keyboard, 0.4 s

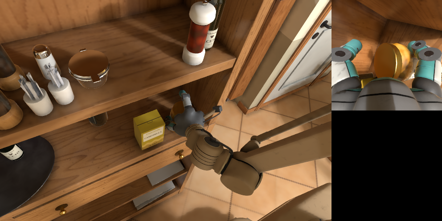R 103 622 437, -20 41 89, 9 91 -40, 98, tips 0 -65 120, 50 29 120, -49 28 120. Camera 714, 6 82 57, 100 -7 0

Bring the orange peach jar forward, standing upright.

> d1 z16 index 24 13 0 middle -25 14 0
